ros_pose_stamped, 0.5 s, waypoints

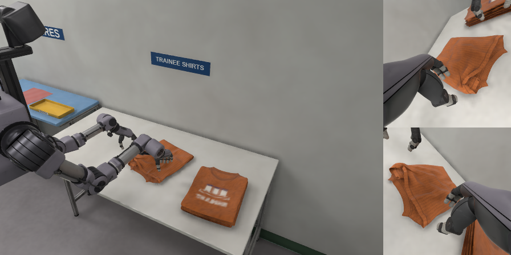R 629 -140 927, 3 0 -100, 88 48 2, 53, tips 15 13 124, 24 81 125, 5 80 126, -14 81 122, -35 81 109. L 629 139 920, 1 0 -100, -87 49 -1, 52, tips 15 -13 125, 24 -80 125, 5 -81 126, -14 -81 122, -35 -81 110. Base. Camera -159 -996 1900, 65 54 -53, 64 -77 2
right_pose: {position: {x: 0.6294, y: -0.1401, z: 0.9270}, orientation: {x: 0.511, y: 0.859, z: 0.006, w: 0.013}}
right_gripper: {position: 0.0527}
right_thumb: {thumb_x: 0.0150, thumb_y: 0.0129, thumb_z: 0.1244}
right_index: {index_x: 0.0236, index_y: 0.0808, index_z: 0.1255}
right_middle: {middle_x: 0.0050, middle_y: 0.0805, middle_z: 0.1255}
right_ring: {ring_x: -0.0138, ring_y: 0.0807, ring_z: 0.1215}
right_little: {little_x: -0.0351, little_y: 0.0807, little_z: 0.1094}
left_pose: {position: {x: 0.6286, y: 0.1394, z: 0.9200}, orientation: {x: -0.507, y: 0.862, z: -0.003, w: 0.005}}
left_gripper: {position: 0.0521}
left_thumb: {thumb_x: 0.0154, thumb_y: -0.0134, thumb_z: 0.1247}
left_index: {index_x: 0.0235, index_y: -0.0804, index_z: 0.1254}
left_middle: {middle_x: 0.0050, middle_y: -0.0806, middle_z: 0.1255}
left_ring: {ring_x: -0.0138, ring_y: -0.0809, ring_z: 0.1219}
left_little: {little_x: -0.0351, little_y: -0.0807, little_z: 0.1096}
base: {forward: 0.0000, left: 0.0000, turn_left: 0.000}

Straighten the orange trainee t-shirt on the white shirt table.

right_pose: {position: {x: 0.6142, y: -0.1050, z: 0.8683}, orientation: {x: 0.499, y: 0.866, z: 0.018, w: 0.032}}
right_gripper: {position: 0.0554}
right_thumb: {thumb_x: 0.0150, thumb_y: 0.0119, thumb_z: 0.1244}
right_index: {index_x: 0.0236, index_y: 0.0818, index_z: 0.1255}
right_middle: {middle_x: 0.0050, middle_y: 0.0815, middle_z: 0.1255}
right_ring: {ring_x: -0.0138, ring_y: 0.0816, ring_z: 0.1215}
right_little: {little_x: -0.0351, little_y: 0.0817, little_z: 0.1094}
left_pose: {position: {x: 0.6177, y: 0.1046, z: 0.8691}, orientation: {x: -0.497, y: 0.867, z: -0.019, w: 0.033}}
left_gripper: {position: 0.0609}
left_thumb: {thumb_x: 0.0153, thumb_y: -0.0087, thumb_z: 0.1248}
left_index: {index_x: 0.0237, index_y: -0.0851, index_z: 0.1254}
left_middle: {middle_x: 0.0050, middle_y: -0.0852, middle_z: 0.1255}
left_ring: {ring_x: -0.0140, ring_y: -0.0855, ring_z: 0.1219}
left_little: {little_x: -0.0362, little_y: -0.0858, little_z: 0.1096}
